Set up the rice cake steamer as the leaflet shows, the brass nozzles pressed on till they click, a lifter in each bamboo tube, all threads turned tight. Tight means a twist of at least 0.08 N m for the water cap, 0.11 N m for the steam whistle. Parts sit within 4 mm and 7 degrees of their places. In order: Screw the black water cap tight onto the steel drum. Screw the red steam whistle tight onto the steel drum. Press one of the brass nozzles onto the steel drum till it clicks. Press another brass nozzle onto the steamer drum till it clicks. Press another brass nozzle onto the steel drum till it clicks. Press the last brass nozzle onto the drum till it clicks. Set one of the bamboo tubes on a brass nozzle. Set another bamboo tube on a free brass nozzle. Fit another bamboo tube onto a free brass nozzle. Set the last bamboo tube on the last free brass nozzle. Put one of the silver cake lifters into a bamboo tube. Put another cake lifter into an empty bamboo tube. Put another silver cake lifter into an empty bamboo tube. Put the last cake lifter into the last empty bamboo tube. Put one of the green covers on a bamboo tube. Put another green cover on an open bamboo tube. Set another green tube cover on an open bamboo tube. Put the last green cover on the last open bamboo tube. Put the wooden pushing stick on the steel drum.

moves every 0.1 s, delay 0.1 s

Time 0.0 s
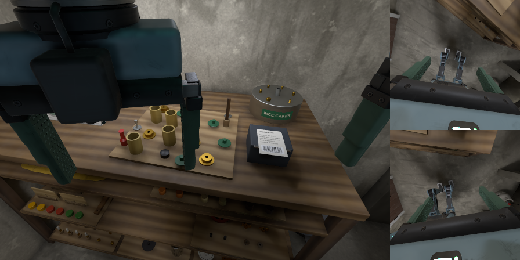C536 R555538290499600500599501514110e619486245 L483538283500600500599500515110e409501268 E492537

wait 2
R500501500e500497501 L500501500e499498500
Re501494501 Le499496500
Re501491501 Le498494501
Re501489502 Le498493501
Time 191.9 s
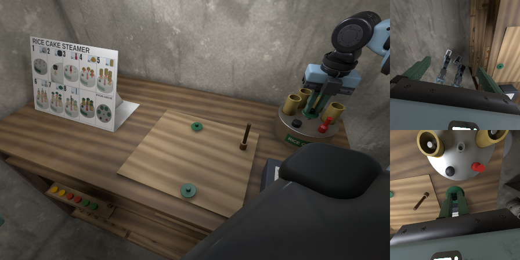C544 R587589360500600499595500470013e630530296 L426564261500600500561500579110e378515200 E464545

R547501524501498500500
R546503523501498499500
R542503521500498499500
R535503518500498499500
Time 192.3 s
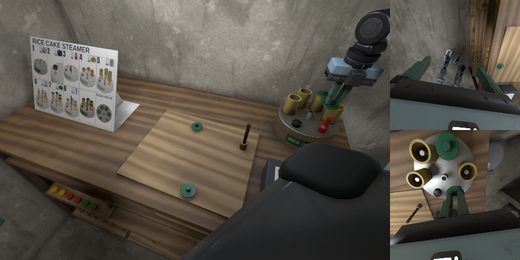C544 R609590371500600499596500473013e629530297 L426564261500600500561500579110e378515200 E464545

R524503513500498499500
R515503509
R507501505501499500500
R502500501
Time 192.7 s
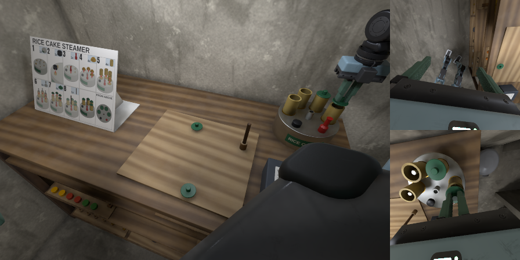C544 R617591375500600499597499475013e628532299 L426564261500600500561500579110e378515200 E464545

hold
hold
R500504501
R500508501
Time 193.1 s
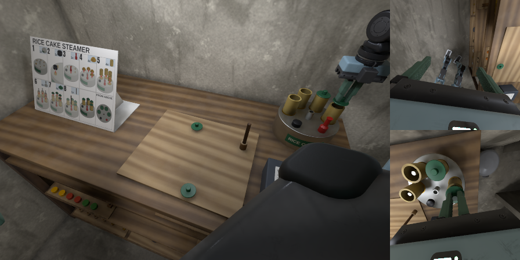C544 R617591375500600500597500475013e629532299 L426564261500600500561500579110e379515200 E464545

R500509500
R500507500
R500506500
R500505500
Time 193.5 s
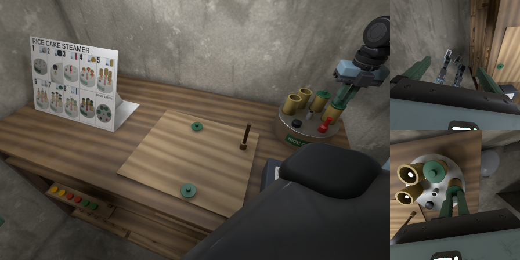C544 R617594375500600500597500475013e628532299 L426564261500600500561500579110e379515200 E464545

hold
R499501500
hold
hold
R500501501500500500511
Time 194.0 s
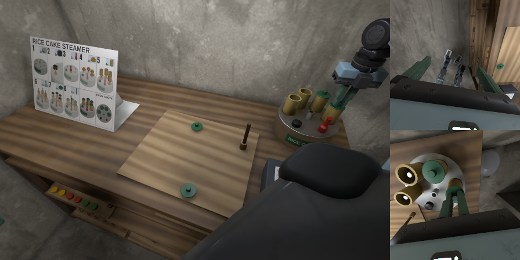C544 R617595375500600500597500475013e628532299 L426564261500600500561500579110e379515200 E464545

hold
hold
hold
R500498499
R500491499
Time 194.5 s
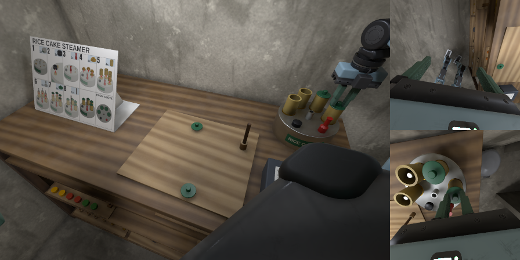C544 R617596375500600500597500475024e628532299 L426564261500600500561500579110e379515200 E464545

R499484500e501503500
R493480501
R484480502500500500506
R470486502
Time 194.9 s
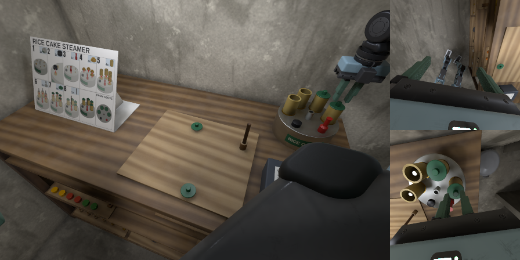C544 R615590375500600500597500475024e628533299 L426564261500600500561500579110e378515200 E464545

R458493503
R450501504
R446507505
R445512505
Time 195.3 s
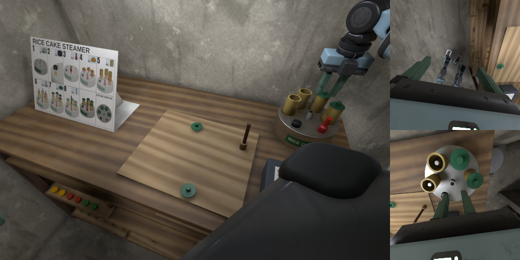C544 R599586377500600500597500475030e626536304 L426564261500600500561500579110e378515200 E464545

R446514505
R447516505
R447517504
R447518504
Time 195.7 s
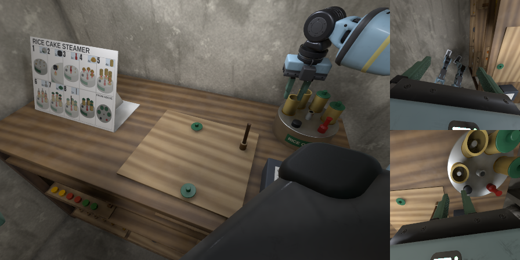C544 R575592379500600500597500475030e618544315 L426564261500600500561500579110e378515200 E464545

R447519505
R448520505e468520523
R448520505e466519521
R448520505e464518520
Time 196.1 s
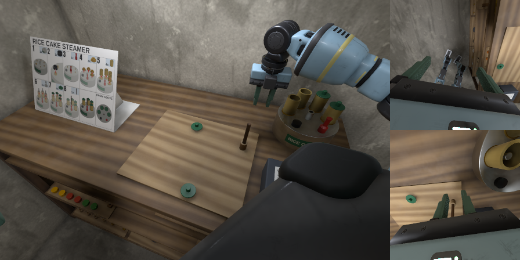C544 R550602381501600500597499475030e601556327 L426564261500600500561500579110e378515200 E464545

R448522504
R449521504
R449521504
R449522505
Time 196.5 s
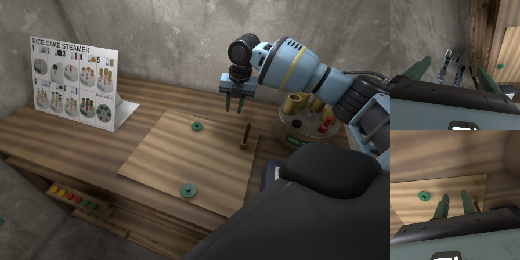C544 R530609382501600500597499475030e589562333 L426564261500600500561500579110e379515200 E464545

R450523505
R455521504
R462518503
R473512502
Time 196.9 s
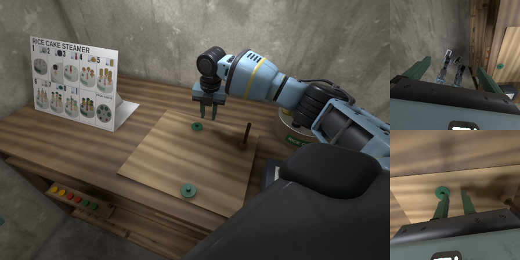C544 R509619384501600499597499475030e569568337 L426564261500600500561500579110e379515200 E464545

R483508501
R492504501
hold
hold
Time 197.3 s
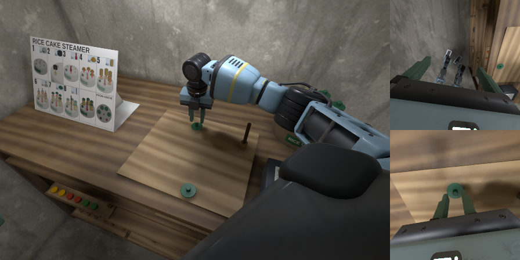C544 R500623385501600500597499475030e561570337 L426564261500600500561500579110e379515200 E464545

hold
R500504499
R500508499499499500500
R500510499
R500510500500500500500
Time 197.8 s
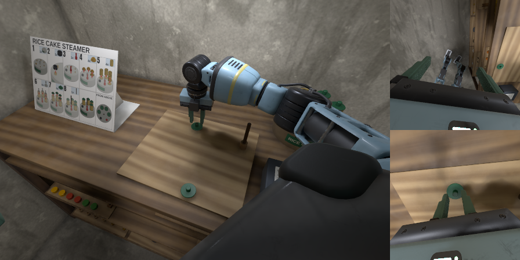C544 R500625384501600499597499476030e561571337 L426564261500600500561500579110e379515200 E464545

R500509500
R500506500
R500503500
hold
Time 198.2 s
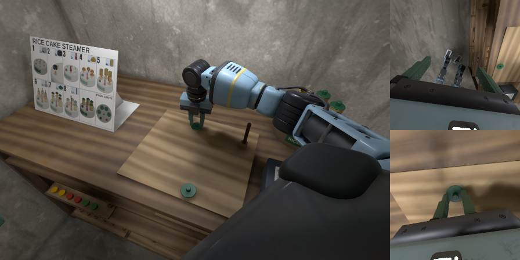C544 R500628384501600499597499476030e560572336 L426564261500600500561500579110e379515200 E464545

R500500500500500500480
hold
hold
hold
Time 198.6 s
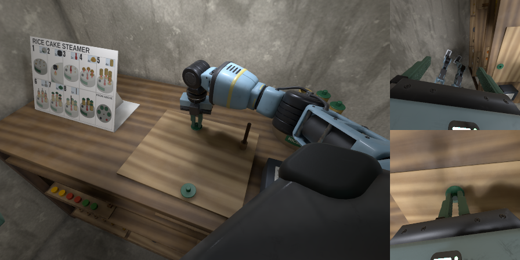C544 R500628384501600499597499476013e560572336 L426564261500600500561500579110e379515200 E464545

R500499500
R501493500500500500496
R502484500
R508475501e510487503
R516469502
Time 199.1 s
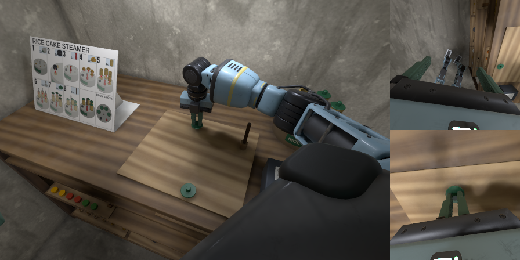C544 R501625384501600499597499476013e561571337 L426564261500600500561500579110e379515200 E464545

R528465504
R536466504
R542469505
R544473504
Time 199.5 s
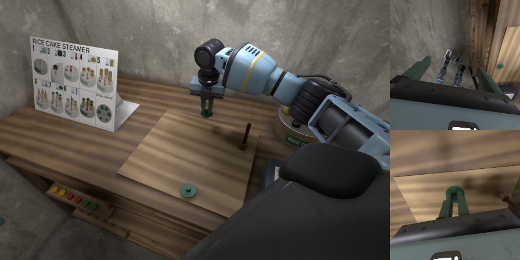C544 R512611386501600500597499476013e571565337 L426564261500600500561500579110e378515200 E464545

R546476505
R548478506
R549480506
R549482505e531485489
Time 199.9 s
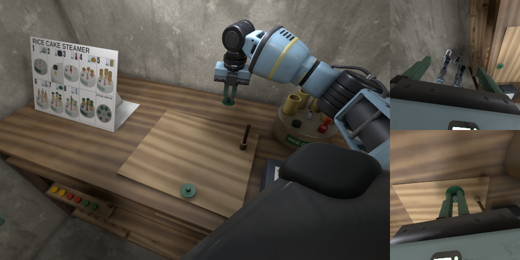C544 R531600388500600499597499476013e585559335 L426564261500600500561500579110e378515200 E464545

R549484505
R550486506
R551489506
R551490507
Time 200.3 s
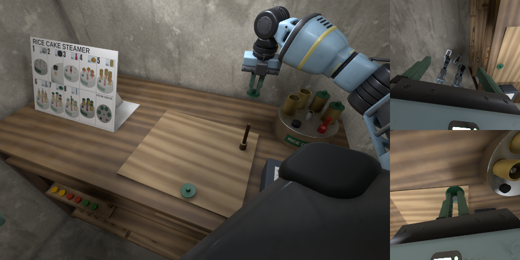C544 R555593391500600499597500476013e600553329 L426564261500600500561500579110e378515200 E464545

R551492506
R552494506
R552496506
R550499506
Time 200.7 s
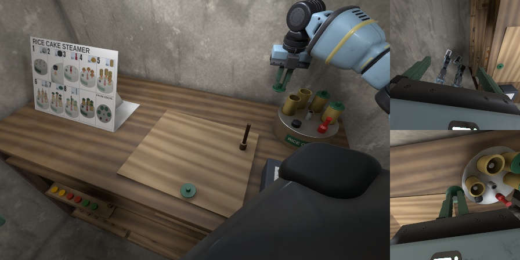C544 R575590393500600499597500476013e606550325 L426564261500600500561500579110e378515200 E464545

R544502506
R537504505
R527504503
R517503502
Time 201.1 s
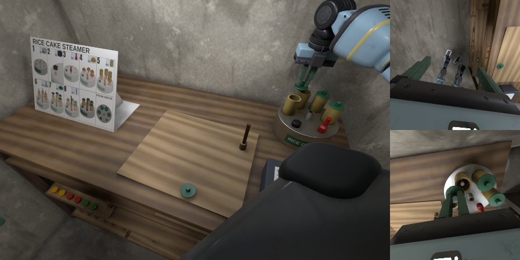C544 R594590396500600499597500476013e610548322 L426564261500600500561500579110e378515200 E464545

R508501501
hold
R500500500
hold
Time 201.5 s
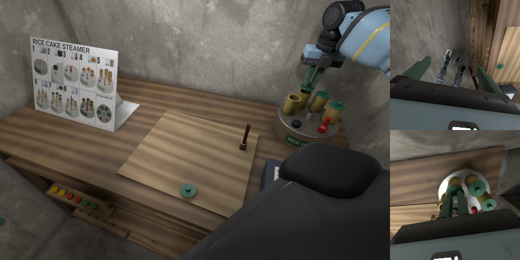C544 R599591396500600499597499476013e611548321 L426564261500600500561500579110e378515200 E464545

R500501500
R499504501501501500500
R499508501
R500509500
R500507500
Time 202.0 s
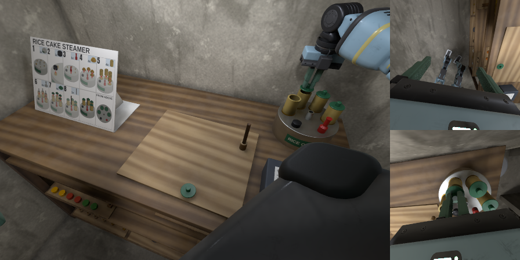C544 R599593397500600500597500475013e611548321 L426564261500600500561500579110e378515200 E464545

R500506500
R500505500
R500503500
hold
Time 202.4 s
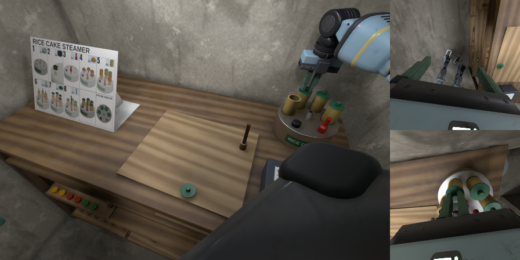C544 R599596397500600500597500475013e611549321 L426564261500600500561500579110e378515200 E464545

hold
R500501500500500500511
hold
hold
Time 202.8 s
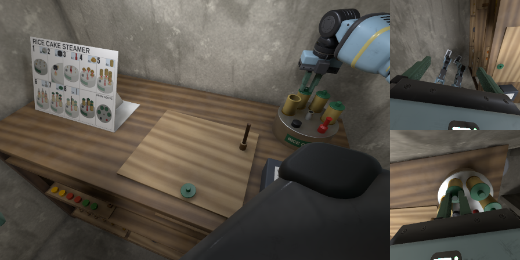C544 R599596397500600500597500475024e611549321 L426564261500600500561500579110e378515200 E464545

hold
R500496500
R500488500
R497482498
R493478494
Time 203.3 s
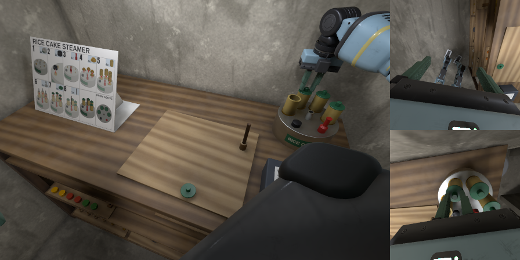C544 R599593396500600500597500475024e611548321 L426564261500600500561500579110e378515200 E464545

R484479488
R474484481
R467492474499500500506
R461499470
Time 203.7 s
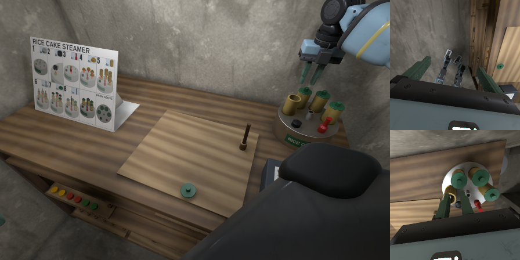C544 R592585392500600500597500475024e614546319 L426564261500600500561500579110e378515200 E464545

R458504468
R457508468
R457511468
R458513468
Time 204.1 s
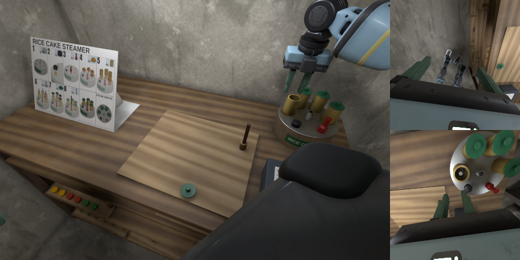C544 R575586379501600500597499475030e617544315 L426564261500600500561500579110e378515200 E464545

R458514469
R458515469
R459515469500499500500e492506509
R459516469
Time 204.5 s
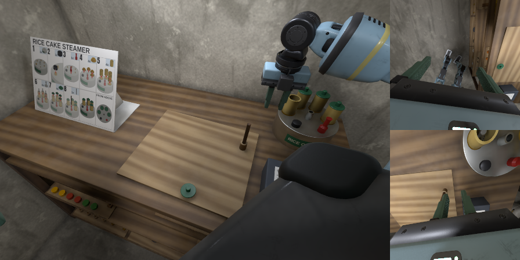C544 R557592365501600500597499475030e616546316 L426564261500600500561500579110e378515200 E464545

R459516470
R460518470
R460518470
R460518470
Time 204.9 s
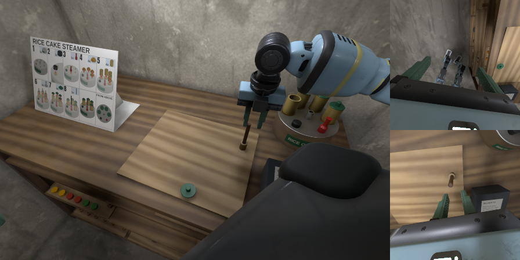C544 R537600350501600500597499475030e607553323 L426564261500600500561500579110e378515200 E464545

R460519470
R461519471
R461520471e467521514
R460520471e464521513
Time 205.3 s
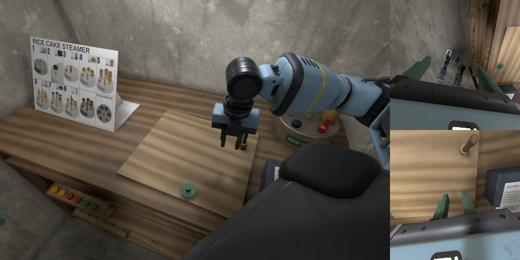C544 R520608337501600500597499475030e594563330 L426564261500600500561500579110e378515200 E464545

R460520471
R461521471499500501500
R464520473
R469518476
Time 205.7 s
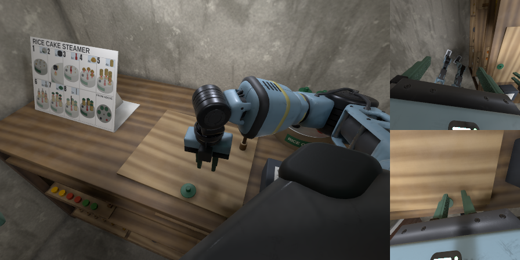C544 R503617324501600500597499475030e577573333 L426564261500600500561500579110e379515200 E464545

R476514482
R484510488
R491506493
hold
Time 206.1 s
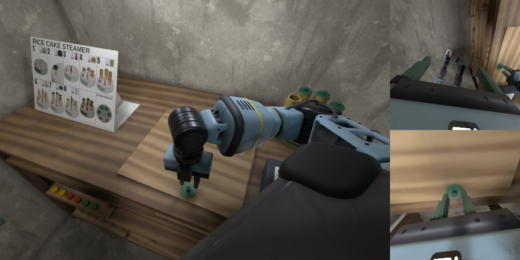C544 R494623318501600500597499475030e569578333 L426564261500600500561500579110e379515200 E464545

hold
hold
R502504502
R503509503
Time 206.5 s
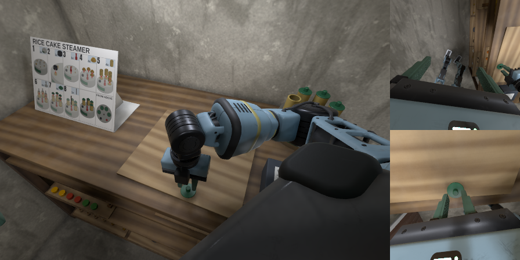C544 R493623317501600500597499475030e568578333 L426564261500600500561500579110e378515200 E464545

R502513502
R500513501
R500511501
R500508501
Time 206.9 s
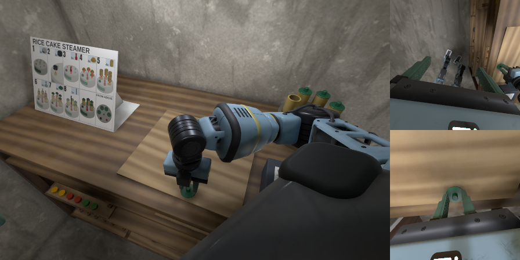C544 R494628318501600500597499476030e570580332 L426564261500600500561500579110e378515200 E464545

Re500498501
R500503500500500500480
hold
hold
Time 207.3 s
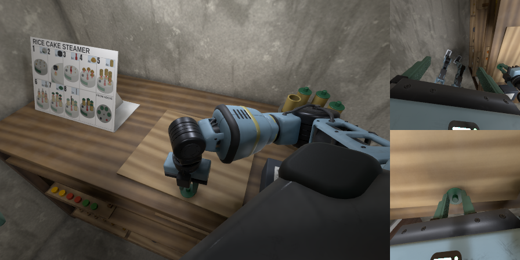C544 R494629318500600500597500476022e570580332 L426564261500600500561500579110e378515200 E464545

hold
R501499500
R501492500500500499496
R505481504
R511471508
